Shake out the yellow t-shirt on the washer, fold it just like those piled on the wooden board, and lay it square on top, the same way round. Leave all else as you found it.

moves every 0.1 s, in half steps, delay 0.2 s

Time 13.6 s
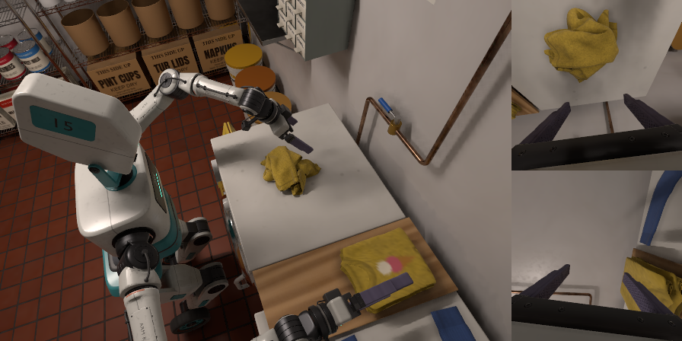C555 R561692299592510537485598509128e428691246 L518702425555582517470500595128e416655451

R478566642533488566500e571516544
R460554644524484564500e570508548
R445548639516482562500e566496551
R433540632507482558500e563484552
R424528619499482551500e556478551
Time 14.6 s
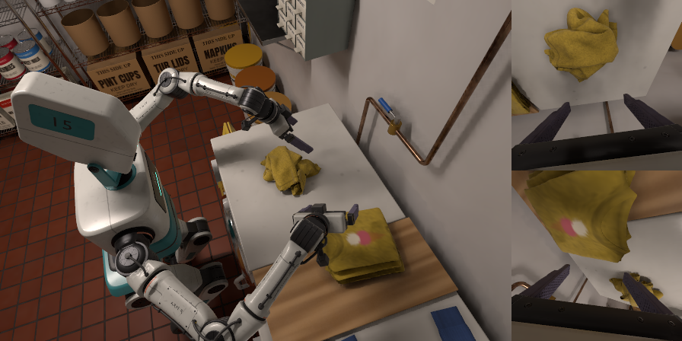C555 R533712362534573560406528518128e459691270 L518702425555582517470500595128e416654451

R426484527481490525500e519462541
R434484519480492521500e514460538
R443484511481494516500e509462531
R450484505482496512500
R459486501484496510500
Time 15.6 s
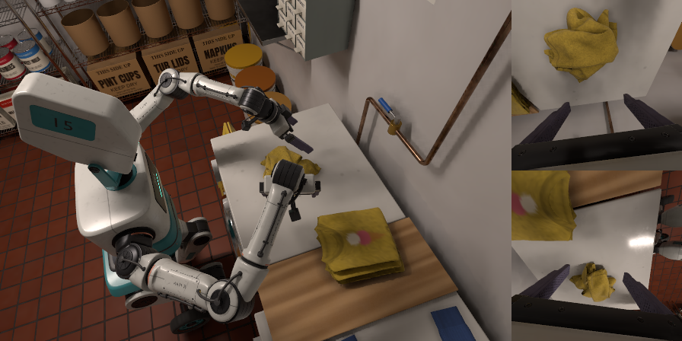C555 R503705370502593535400501505128e466674288 L518702425555582517470500595128e416655451

R500500500
R500502500500500500500
R500500500
R506502501500500498494
R531510503492498493500
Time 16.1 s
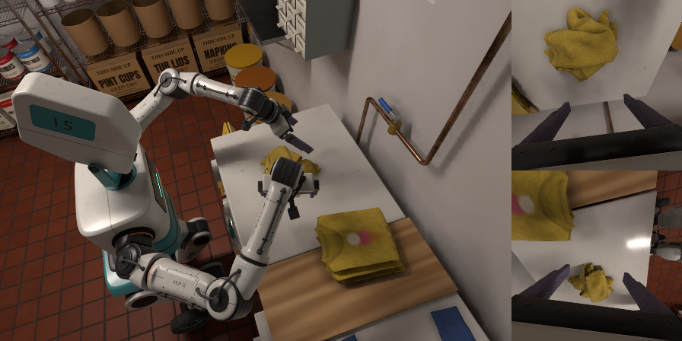C555 R502705370501594534400500504128e466672288 L518702425555582517470500595128e416654451

R561520505485496489489
R573524506483496487500
R575524506481496486494
R575522504480496484500
R577522504482496483495e509490558
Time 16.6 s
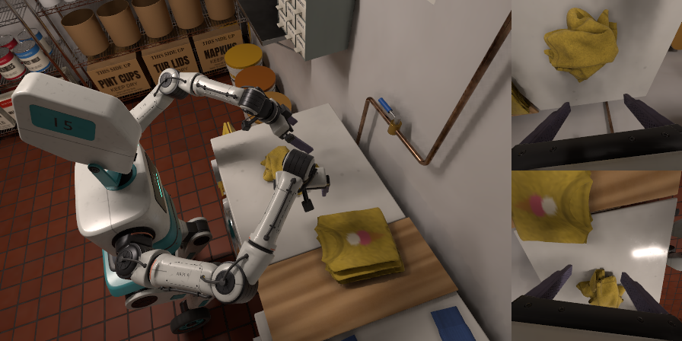C555 R515709371508597524400508501111e469671296 L518702426555582517470500595128e416654451

R577524504482494483500
R577522506482494483494
R577522508482496483500
R573522505482496485500
R549530498489498488500
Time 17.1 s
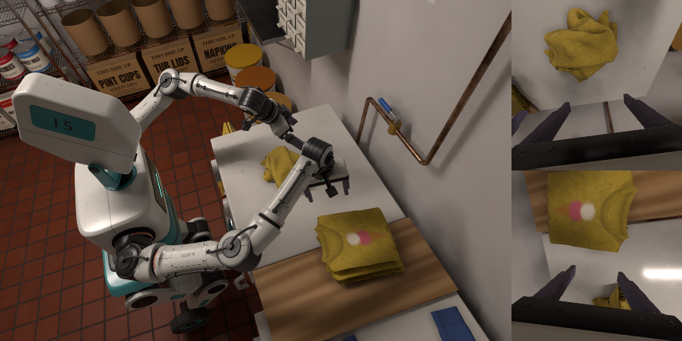C555 R535715372520598508402521494100e471670313 L518702425555582517470500595128e416655451

R525540491
R513544485
R512544487
R510544490
R509540486e505514487
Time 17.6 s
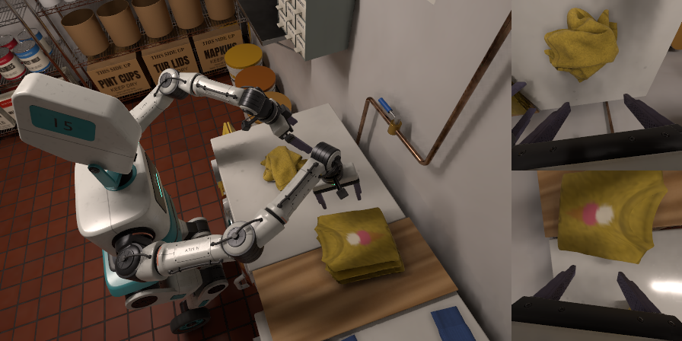C555 R545725371526596502404526491100e472674320 L518702425555582517470500595128e416655451

R506524482e503504485
R505506478
R505500476
R505500476
R509500476500496500500
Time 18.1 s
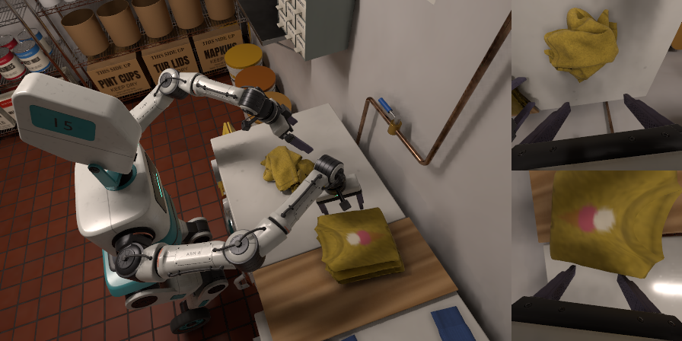C555 R547732366526596502404527491100e473678316 L518702425555582517470500595128e416655451

R511500477500494500500
R513500477500494500500
R513500477500494500500
R511500475500494500500
R511500477500492500500
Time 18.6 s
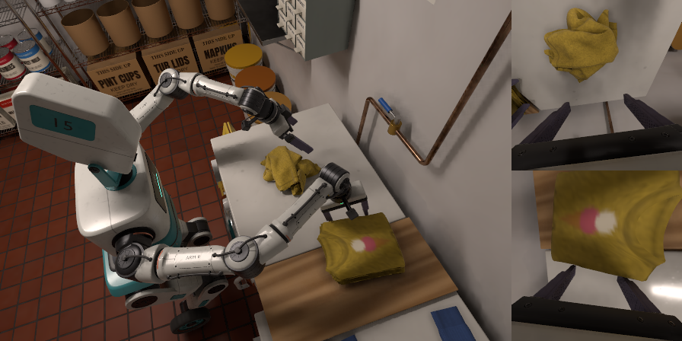C555 R550732360526596504404527487100e473678312 L518702426555582517470500595128e416655451

R513500477498492500500
R513502477498494500500
R513502477500494500500
R513500475500492500500
R513500475500492500500
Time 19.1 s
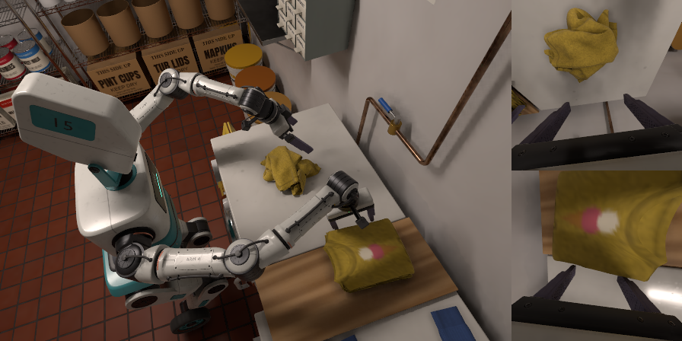C555 R553732354526597505405526481100e473679311 L518702426555582517470500595128e416655451

R513500477500494498500
R514500479500494498500
R513500477500492500500
R512500479500492500500
R512500479500494500500
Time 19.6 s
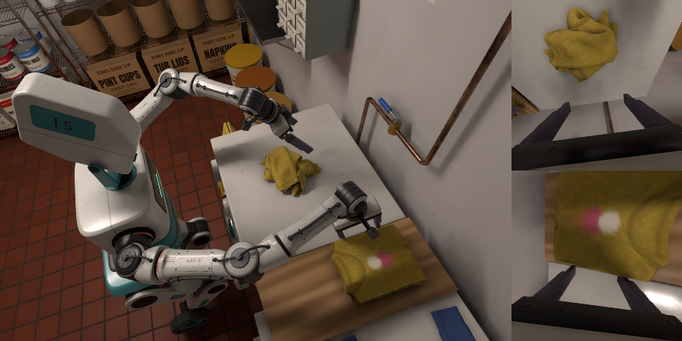C555 R557732347525596507407526475100e473680310 L518702425555582517470500595128e416655451

R507500486500496498500
R503500495
hold
hold
hold
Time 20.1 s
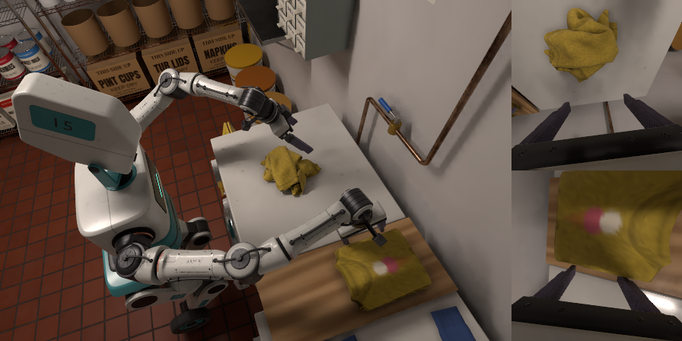C555 R559732344525596508408527471100e473680309 L518702425555582517470500595128e416655451

hold
R500500502
R502500502
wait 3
R487492515
R476484530
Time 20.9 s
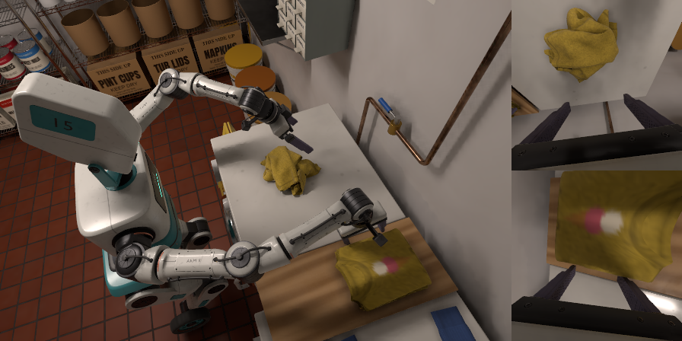C555 R559732344526596508408527471100e473680310 L518702425555582517470500595128e416655451

R473478535e496482493
R471480535500500502497e495478497
R458484544506500509500e498488500
R447488555513500513500
R439490558516500517500
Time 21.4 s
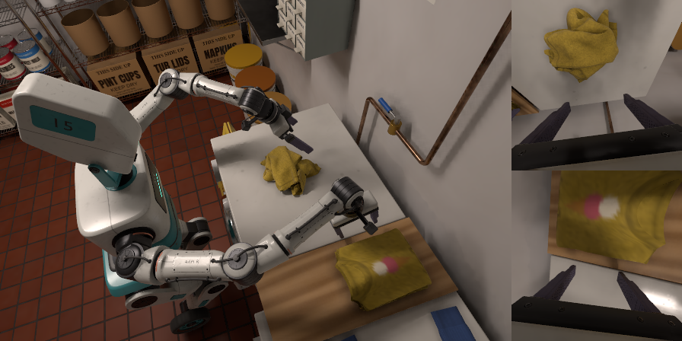C555 R553728351525596508408527471100e473677308 L518702425555582517470500595128e416655451

R437490559516502517493
R440490560516502517500
R439490558516500517497
R439488558516500517500e500500498
R439486558516500517496e500498500
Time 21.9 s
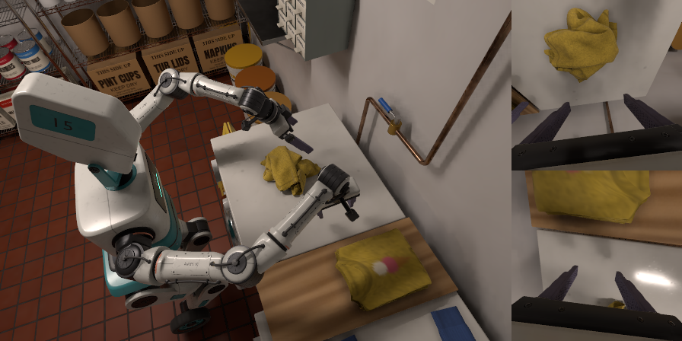C555 R537724366512597520405517475090e472677307 L518702425555582517470500595128e416655451

R440486560516500517500e500502502
R439488558516502517497e502506502
R439488558516502517500e502508502
R445486555516500517500e500508500
R465492534e500506500
